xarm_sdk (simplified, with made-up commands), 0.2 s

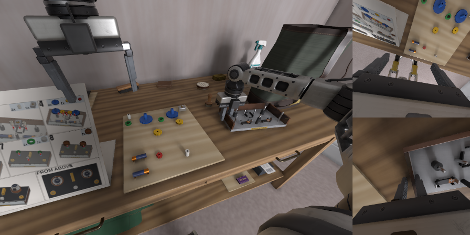R 449 -434 813, 0 0 -100, -28 -96 0, 21. L 403 4 1058, 0 0 -100, 0 -100 0, 110. Base. Head -24 38. Camera 119 -36 1175, 72 -32 -62, -41 -91 0
right.set_servo_cartesian([449.3, -434.0, 812.9, 179.9, 0.2, -16.4])
right.set_gripper_position(159)
left.set_servo_cartesian([403.3, 4.4, 1058.1, -180.0, 0.0, 0.0])
left.set_gripper_position(850)
base.move(0.0, 0.0, 0.0)
head.move(-23.9, 38.1)

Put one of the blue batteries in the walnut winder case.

right.set_servo_cartesian([450.9, -430.3, 822.9, 179.9, 0.2, -16.1])
right.set_gripper_position(154)
left.set_servo_cartesian([403.2, 5.1, 1058.1, -180.0, 0.0, 0.0])
base.move(-0.1, 0.0, 0.0)
